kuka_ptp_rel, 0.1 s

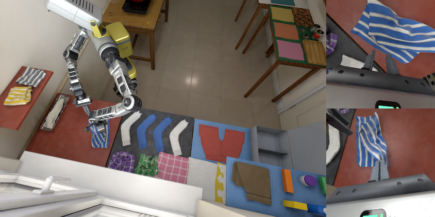R joints 56 -9 -87 75 51 -55 11, 368 244 882, 13 55 -82, 96 -26 -2, 3. L joints 54 88 -85 114 71 -61 28, 316 420 865, 5 5 -100, -6 -100 -5, 31. Torso joints 475. Base. Camera 144 944 1980, -23 -37 -90, -87 50 2

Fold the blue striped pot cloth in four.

R: PTP_REL {A1 0.31, A2 0.54, A3 0.30, A4 0.13, A5 0.04, A6 -0.79, A7 0.67}
R: GRIP(4.5)
L: PTP_REL {A1 -0.54, A2 -0.07, A3 -0.27, A4 2.06, A5 -1.70, A6 -0.07, A7 1.50}
